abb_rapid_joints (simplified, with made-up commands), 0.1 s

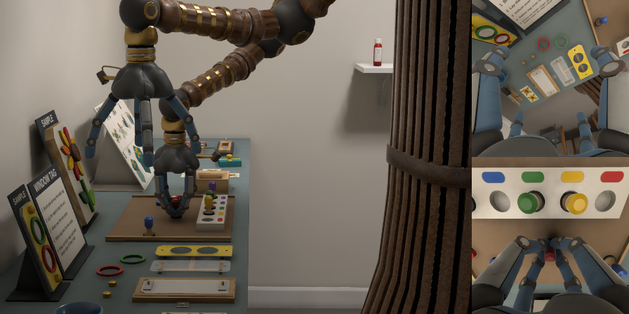R joints 64 37 -111 84 36 -73 8, 543 -232 835, 0 0 -100, 85 53 0, 8, tips 0 -14 178, 13 0 178, 0 14 179, -15 0 179. L joints -59 46 84 95 -47 -98 59, 658 164 1078, 0 0 -100, 0 -100 0, 195, tips 0 110 179, 110 0 179, 0 -110 179, -110 0 179. Torso joints 662. Base. Camera 778 1675 1365, -20 -96 -20, -98 21 0
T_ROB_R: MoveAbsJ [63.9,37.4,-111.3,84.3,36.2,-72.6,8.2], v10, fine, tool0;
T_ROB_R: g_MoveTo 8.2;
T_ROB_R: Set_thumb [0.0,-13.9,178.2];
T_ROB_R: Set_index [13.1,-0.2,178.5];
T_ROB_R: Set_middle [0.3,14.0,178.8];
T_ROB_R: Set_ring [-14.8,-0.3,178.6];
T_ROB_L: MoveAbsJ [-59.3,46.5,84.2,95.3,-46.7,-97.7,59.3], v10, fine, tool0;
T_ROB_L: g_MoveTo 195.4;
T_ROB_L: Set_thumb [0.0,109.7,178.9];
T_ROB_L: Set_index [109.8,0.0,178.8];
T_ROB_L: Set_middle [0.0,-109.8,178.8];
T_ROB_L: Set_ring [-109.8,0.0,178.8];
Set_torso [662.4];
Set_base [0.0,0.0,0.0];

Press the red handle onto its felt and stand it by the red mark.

T_ROB_R: MoveAbsJ [66.3,38.8,-112.1,87.6,36.9,-74.5,8.0], v150, fine, tool0;
T_ROB_R: g_MoveTo 0.0;
T_ROB_R: Set_thumb [0.0,-2.9,172.2];
T_ROB_R: Set_index [-4.0,-0.3,168.3];
T_ROB_R: Set_middle [0.0,-3.1,168.8];
T_ROB_R: Set_ring [2.2,0.4,168.4];
T_ROB_L: MoveAbsJ [-59.3,46.5,84.2,95.4,-46.7,-97.7,59.4], v10, fine, tool0;
Set_base [0.1,0.0,0.0];
